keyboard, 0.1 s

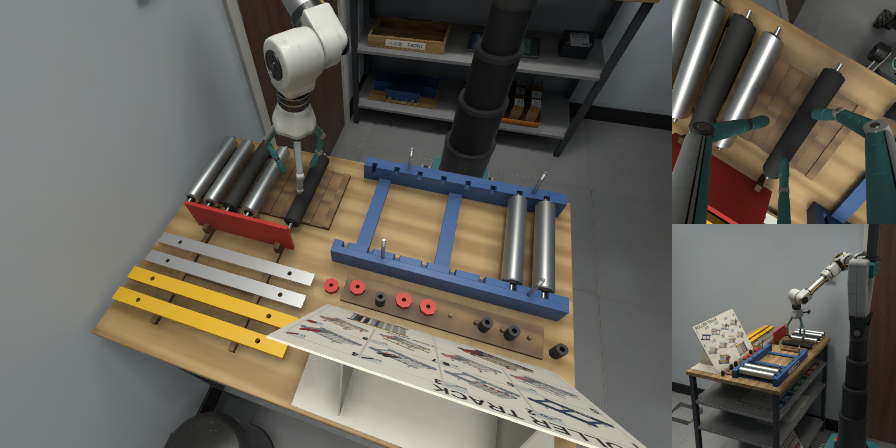R -136 604 564, -15 99 5, 93 15 -32, 72, tips 0 -30 200, 42 24 199, -42 24 199. Base. Camera 683, -6 82 57, 100 7 0

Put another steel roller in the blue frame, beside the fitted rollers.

> a17 f1 w7
